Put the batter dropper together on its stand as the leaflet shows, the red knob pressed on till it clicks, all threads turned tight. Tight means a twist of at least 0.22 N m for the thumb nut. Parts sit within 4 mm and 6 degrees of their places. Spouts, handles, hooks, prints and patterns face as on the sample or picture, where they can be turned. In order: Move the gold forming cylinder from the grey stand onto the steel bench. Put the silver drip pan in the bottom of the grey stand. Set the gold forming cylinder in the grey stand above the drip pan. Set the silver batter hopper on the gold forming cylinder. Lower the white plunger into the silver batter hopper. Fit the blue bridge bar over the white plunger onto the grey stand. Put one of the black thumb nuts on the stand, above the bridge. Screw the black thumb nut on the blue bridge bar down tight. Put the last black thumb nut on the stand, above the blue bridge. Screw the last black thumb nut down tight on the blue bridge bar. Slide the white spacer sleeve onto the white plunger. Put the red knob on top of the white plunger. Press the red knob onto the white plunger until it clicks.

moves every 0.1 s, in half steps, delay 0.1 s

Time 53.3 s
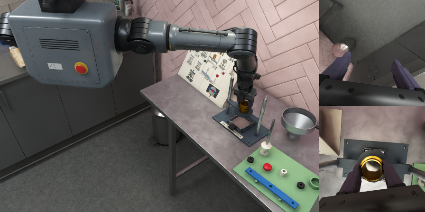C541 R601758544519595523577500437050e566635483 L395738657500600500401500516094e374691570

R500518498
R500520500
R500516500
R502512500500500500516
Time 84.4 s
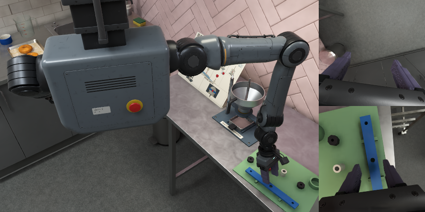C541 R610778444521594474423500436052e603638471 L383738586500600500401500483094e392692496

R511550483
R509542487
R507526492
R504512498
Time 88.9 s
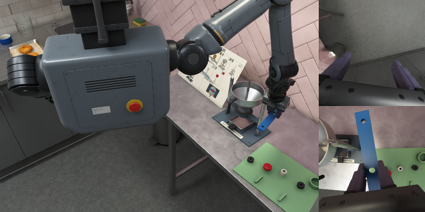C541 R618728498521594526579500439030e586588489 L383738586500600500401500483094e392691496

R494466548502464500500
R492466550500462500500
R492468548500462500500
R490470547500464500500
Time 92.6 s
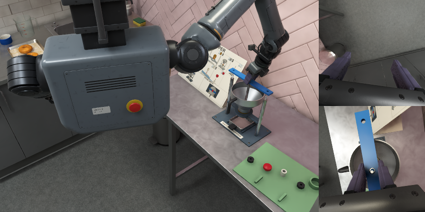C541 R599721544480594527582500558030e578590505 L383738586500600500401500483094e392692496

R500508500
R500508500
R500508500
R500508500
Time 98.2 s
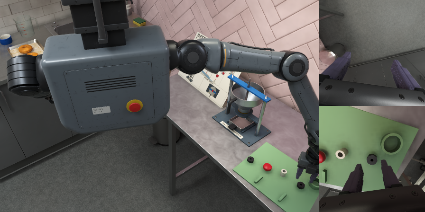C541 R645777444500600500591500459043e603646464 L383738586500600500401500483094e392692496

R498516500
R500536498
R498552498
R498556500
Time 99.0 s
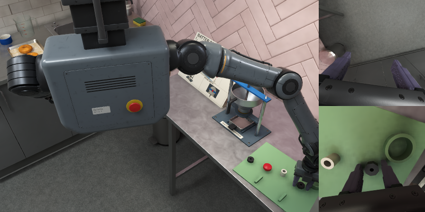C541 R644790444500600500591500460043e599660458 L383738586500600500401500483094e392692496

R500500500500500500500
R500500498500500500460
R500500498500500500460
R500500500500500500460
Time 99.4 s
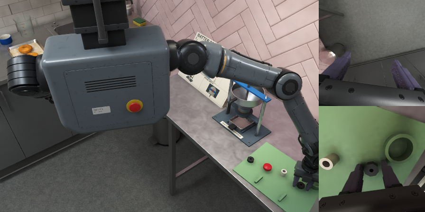C541 R644791443500600500592500460039e599660458 L383738586500600500401500483094e392692496

R500500500500500500461
hold
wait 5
R500484502
R498468504
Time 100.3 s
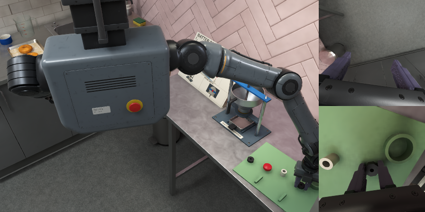C541 R644790444500600500592500460029e600658459 L383738586500600500401500483094e392692496

R488454521500496500500
R471446540500494500500
R459438557500492502500
R453436566500490502500
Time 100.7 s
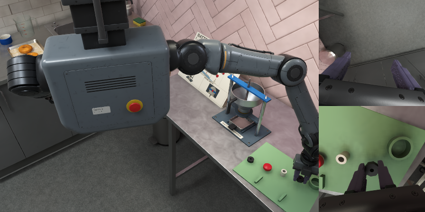C541 R640779450501600500593499463029e603642468 L383738586500600500401500483094e392692496

R450436570500490500500
R448438570500490502500
R448440570500490502500
R448440572500492502500
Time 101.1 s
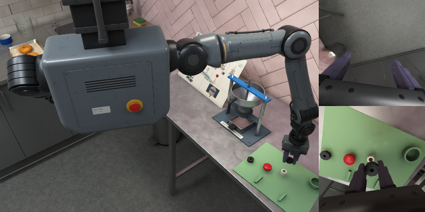C541 R629765465500600500595500470029e602622476 L383738586500600500401500483094e392692496

R448440572500492500500
R450440574500490500500
R450442574500490502500e476436528
R450444574500490502500
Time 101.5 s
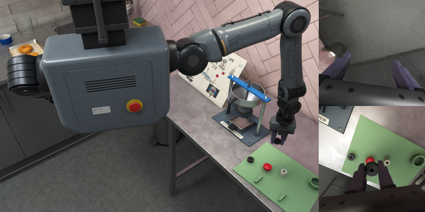C541 R618752481501600500597499477029e597607481 L383738586500600500401500483094e392692496

R450444574500490500500
R450444578500490500500
R452446578498490502500
R454446579500490502500
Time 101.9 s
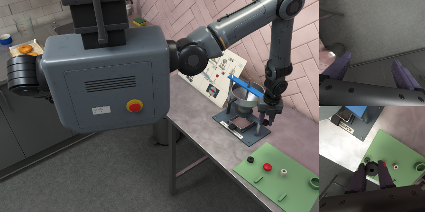C541 R607740498500600500599500484029e591595485 L383738586500600500401500483094e392692496

R454448581500492500500
R453450583500492500500
R455454585500490500500
R457456587500490500500e474480526
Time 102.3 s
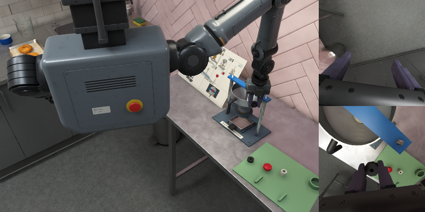C541 R597728516500600500600500491029e586587489 L383738586500600500401500483094e392692496

R461462591500492500500e475488532
R462466595e479496534
R466474598500498502500e481506541
R472484600e480516549
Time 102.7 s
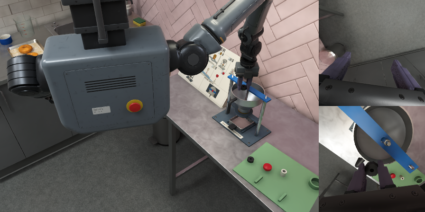C541 R588720536500600500600500496029e581586497 L383738586500600500401500483094e392691496

R482498603e477528558
R488510601
R495518584
R501518560
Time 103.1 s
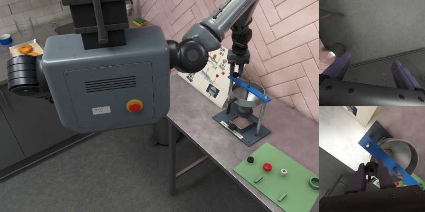C541 R584720558500600499600500496029e576593509 L383738586500600500401500483094e392692496

R504512530
R501504510
hold
hold
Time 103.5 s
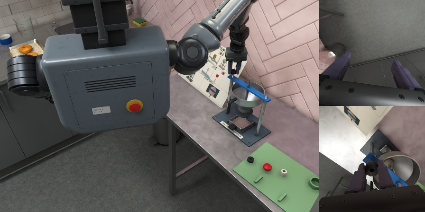C541 R585722564500600500600500496029e575596512 L383738586500600500401500483094e392692496

hold
hold
hold
R502500498
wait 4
R500504502
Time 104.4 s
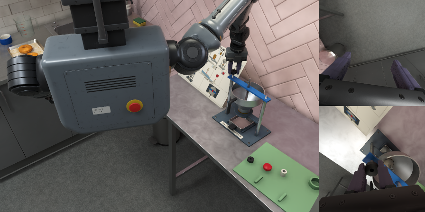C541 R585723564500600500600500496029e575596512 L383738586500600500401500483094e392692496

R500508502
R500508502
R500508500
R498508500
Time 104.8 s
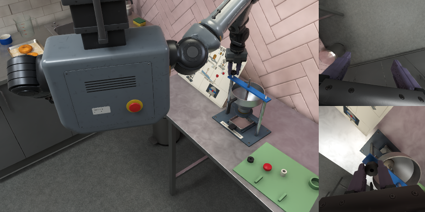C541 R585724564500600500600500496029e575597513 L383738586500600500401500483094e392692496

R498510500
R500510500
R500510500
R500508500
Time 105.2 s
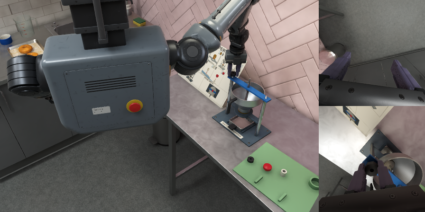C541 R585726564500600500600500496029e575599514 L383738586500600500401500483094e392692496

R500506500
hold
hold
R500502498500544500500
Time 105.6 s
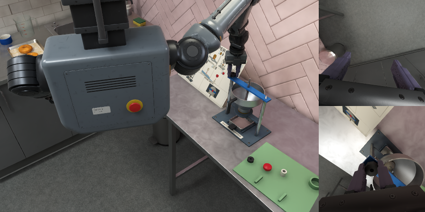C541 R585727564500600500600500496029e575599514 L383738586500600500401500483094e392692496

R500502500500590500500
R500502500500606500500
R500502500500606500500
R500502500500608500500
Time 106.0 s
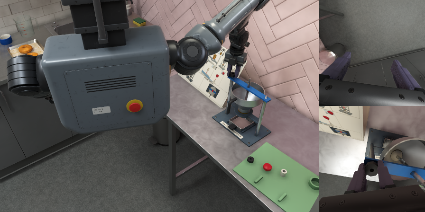C541 R585727564500600500572500431029e581604509 L383738586500600500401500483094e392692496

R500502500500608500500
R500502500500608500500
R500502500500606500500
R500502500500606500500
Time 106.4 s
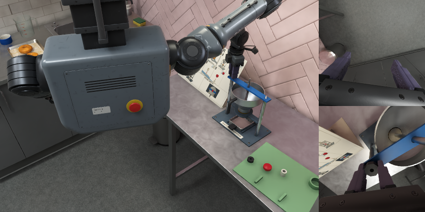C541 R585727564500600500499500400029e586609506 L383738586500600500401500483094e392692496

R500502500500606500500
R500502500500606500500
R500502500500606500500
R500502500500606500500
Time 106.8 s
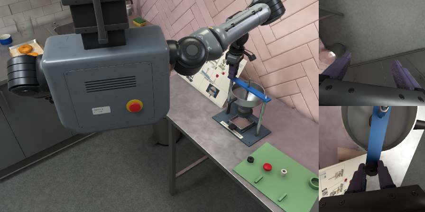C541 R585727564500600500427500431029e589614503 L383738586500600500401500483094e392692496

R500502500500608500500
R500502500500608500500e504508496
R500502500500606500500
R500502500500606500500
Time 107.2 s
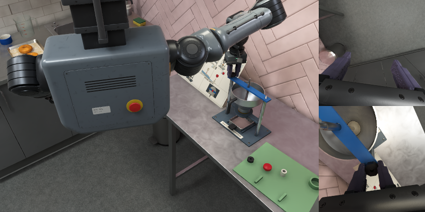C541 R585727564500600499400500505029e591617502 L383738586500600500401500483094e392691496

R500502500500600500500
R500502500500562500500
R500502500500522500500
hold
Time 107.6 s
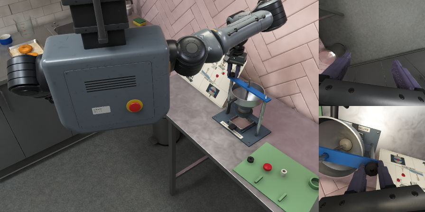C541 R585727564500600499414500551029e591619501 L383738586500600500401500483094e392691496

hold
R500500500500500500500
hold
hold
hold
R500500500500500500510
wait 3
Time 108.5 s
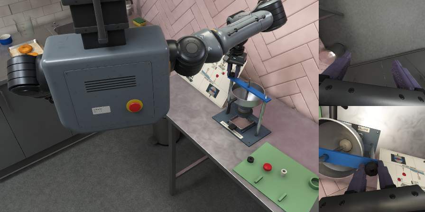C541 R585727564500600499414500552038e591619501 L383738586500600500401500483094e392691496

R500500500500496500500
R500500500500462500500e494482506
R500502500500422500500
R500500502500402500500
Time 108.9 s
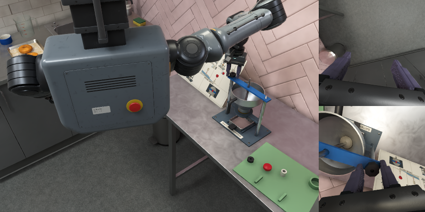C541 R585727564500600500403500525039e590616503 L383738586500600500401500483094e392691496

R500500500500396500500
R500500500500396500500
R500500500500398500500
R500500500500398500500
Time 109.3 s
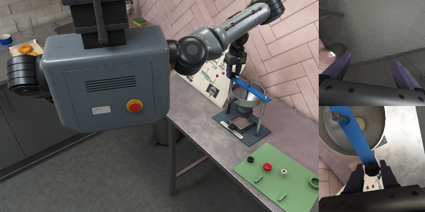C541 R585727564500600500414500449039e588612505 L383738586500600500401500483094e392691496

R500500500500396500500
R500500500500396500500
R500500500500398500500
R500500500500398500500
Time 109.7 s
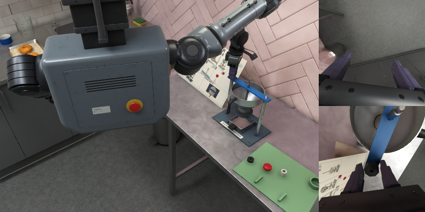C541 R585727564500600500475500403039e584607508 L383738586500600500401500483094e392691496

R500500500500396500500
R500500500500396500500
R500500500500396500500
R500500500500398500500
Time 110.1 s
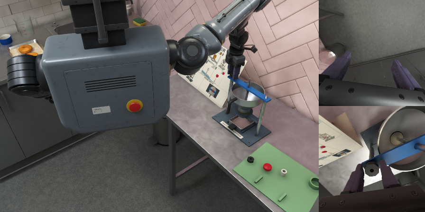C541 R585728564500600500551500414039e579602511 L383738586500600500401500483094e392691496

R500500500500398500500
R500500500500396500500
R500500500500396500500
R500500498500398500500e489494507
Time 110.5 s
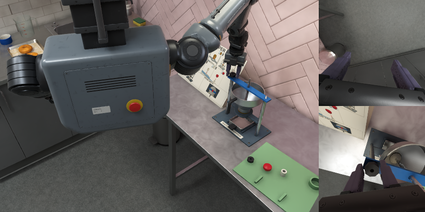C541 R585727564500600500597500475039e572598516 L383738586500600500401500483094e392691496

R500500498500398500500e504500496
R500498500500396500500e508504495
R500500502500396500500e502502498
R500500500500396500500e498500502
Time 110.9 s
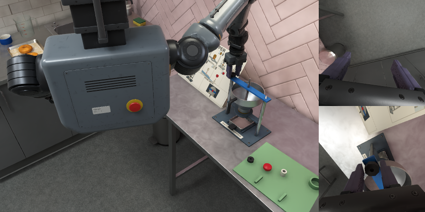C541 R585727564500600500586500551039e573598515 L383738586500600500401500483094e392691496

R500500498500396500500e498500502
R500500500500398500500e500500500
R500500500498398500500e500500500
R500500500498396500500e496498504
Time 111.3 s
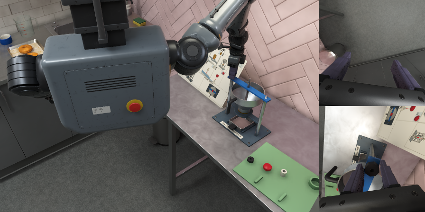C541 R585727564500600500525500597039e573598515 L383738586500600500401500483094e392691496

R500500500500400500500
R500500500500432500500
R498500500500472500500
R500500500
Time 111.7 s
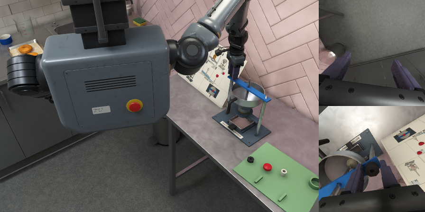C541 R585727564501600500475500597039e570597518 L383738586500600500401500483094e392691496

R500500502500500500461
hold
R500500500
hold
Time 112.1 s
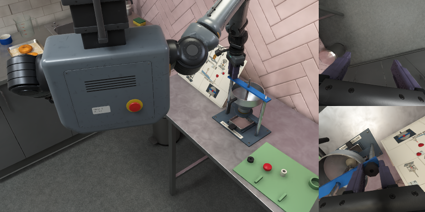C541 R585727564501600500475500597029e570597518 L383738586500600500401500483094e392691496

R500500500500504500500
R500500500500538500500
R500500500500582500500
R500500500500604500500
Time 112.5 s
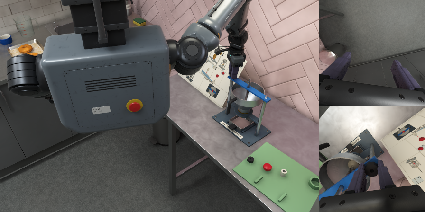C541 R585727564501600499505500600029e573598516 L383738586500600500401500483094e392691496

R500500500502608500500
R500500500502610500500
R500500500500610500500
R500500500500610500500
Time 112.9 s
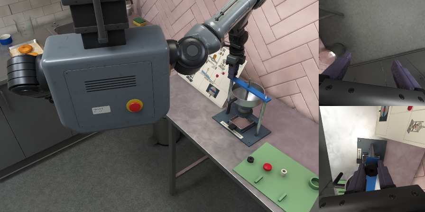C541 R585727564500600499577500564029e580603511 L383738586500600500401500483094e392691496

R500500500502610500500
R500500500500610500500
R500500500500610500500
R500500500502610498500
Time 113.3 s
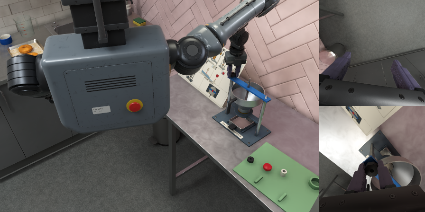C541 R585728564500600500599500486029e585608507 L383738586500600500401500483094e392691496

R500500500500610498500
R500500500500608498500
R500500500500608498500
R500500500500610498500
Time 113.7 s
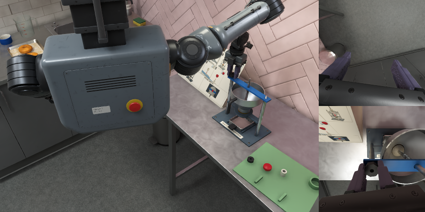C541 R585728564500600500556500417029e589613504 L383738586500600500401500483094e392691496

R498500500500610498500
R498500500500610500500
R498500500500610500500e502506498
R498500500500610500500
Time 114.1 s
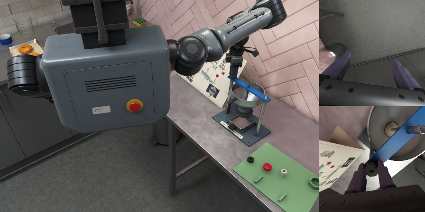C541 R585728564500600500476500403029e590616502 L383738586500600500401500483094e392691496

R498500500500610500500e498500504
R498500500500610500500e496494506
R500500500500610500500
R500500500500610500500e498502504
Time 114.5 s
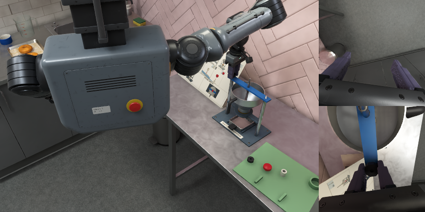C541 R585728564500600500412500452029e591617502 L383738586500600500401500483094e392691496

R500500502500610500500
R500500502500610500500e496496506
R500500502500610500500
R500500502500610500500
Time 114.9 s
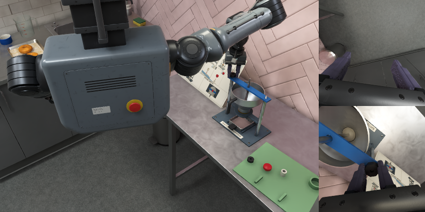C541 R585728564500600500406500533029e590617502 L383738586500600500401500483094e392691496

R500500502500606500500
R500500502500572500500
R500500502500530500500
hold
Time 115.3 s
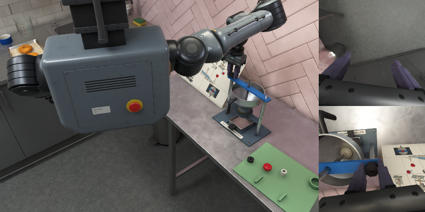C541 R585728564501600500436501577029e591619502 L383738586500600500401500483094e392691496

hold
R500500500500498500510
hold
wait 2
R500500500500496500500
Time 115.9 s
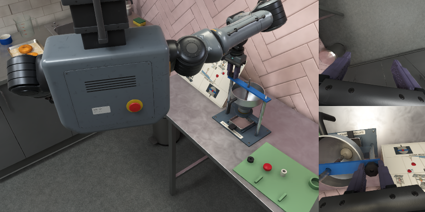C541 R585728564500600500436500577039e591619502 L383738586500600500401500483094e392691496

R500500500500464500500
R500500500500424500500
R500500500500402500500
R500500500500398500500
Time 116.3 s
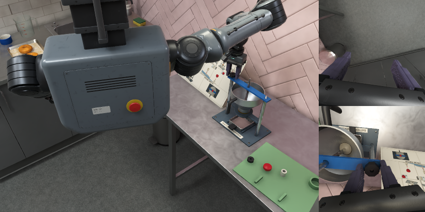C541 R585728564500600500412500547039e590617502 L383738586500600500401500483094e392691496

R500500500500396500500
R500500500500396500500
R500500500498396500500
R500500500498398500500
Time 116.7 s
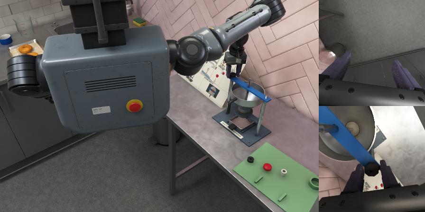C541 R585728564500600500404500471039e588612505 L383738586500600500401500483094e392691496

R500500500500398500500
R500500500500396500500
R500500500500396500500
R500500500500398500500
